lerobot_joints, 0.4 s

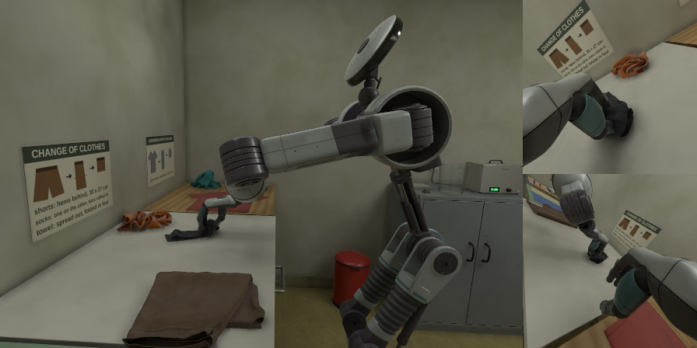R joints 68 91 -72 123 113 -14 -42, 549 -343 945, 24 25 -94, 67 65 35, 46, tips 22 25 153, 30 91 154, 6 91 154. L joints 101 17 -111 105 19 -91 115, 708 -78 869, 34 7 -94, -92 -20 -34, 8, tips 21 -37 153, 29 -65 156, 5 -64 155. Torso joints 489. Base. Camera 429 1073 1291, 5 -99 -16, -100 -5 2
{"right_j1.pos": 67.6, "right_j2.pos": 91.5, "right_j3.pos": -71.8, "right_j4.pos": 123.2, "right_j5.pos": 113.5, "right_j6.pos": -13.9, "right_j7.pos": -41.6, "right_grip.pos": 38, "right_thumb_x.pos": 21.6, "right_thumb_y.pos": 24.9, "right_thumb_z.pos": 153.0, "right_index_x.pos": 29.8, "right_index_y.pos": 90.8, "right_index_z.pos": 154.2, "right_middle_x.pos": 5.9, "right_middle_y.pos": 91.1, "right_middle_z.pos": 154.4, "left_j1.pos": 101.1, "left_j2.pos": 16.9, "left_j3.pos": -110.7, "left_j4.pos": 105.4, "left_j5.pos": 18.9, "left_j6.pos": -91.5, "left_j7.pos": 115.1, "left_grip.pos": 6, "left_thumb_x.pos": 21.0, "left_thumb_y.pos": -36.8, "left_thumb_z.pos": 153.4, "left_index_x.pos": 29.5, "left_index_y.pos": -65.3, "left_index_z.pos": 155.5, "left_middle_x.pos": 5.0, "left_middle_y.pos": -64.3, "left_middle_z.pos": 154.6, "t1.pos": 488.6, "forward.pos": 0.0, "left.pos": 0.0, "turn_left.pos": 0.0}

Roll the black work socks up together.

{"right_j1.pos": 67.7, "right_j2.pos": 91.5, "right_j3.pos": -71.8, "right_j4.pos": 123.2, "right_j5.pos": 113.4, "right_j6.pos": -13.9, "right_j7.pos": -41.5, "right_grip.pos": 38, "right_thumb_x.pos": 21.6, "right_thumb_y.pos": 25.2, "right_thumb_z.pos": 152.9, "right_index_x.pos": 29.5, "right_index_y.pos": 91.6, "right_index_z.pos": 154.2, "right_middle_x.pos": 6.0, "right_middle_y.pos": 91.4, "right_middle_z.pos": 154.3, "left_j1.pos": 101.4, "left_j2.pos": 17.8, "left_j3.pos": -107.7, "left_j4.pos": 104.5, "left_j5.pos": 25.4, "left_j6.pos": -89.4, "left_j7.pos": 112.2, "left_grip.pos": 0, "left_thumb_x.pos": 26.0, "left_thumb_y.pos": -76.8, "left_thumb_z.pos": 137.4, "left_index_x.pos": 28.6, "left_index_y.pos": -37.3, "left_index_z.pos": 142.5, "left_middle_x.pos": 6.8, "left_middle_y.pos": -50.7, "left_middle_z.pos": 147.6, "t1.pos": 488.2, "forward.pos": 0.0, "left.pos": 0.1, "turn_left.pos": 0.0}
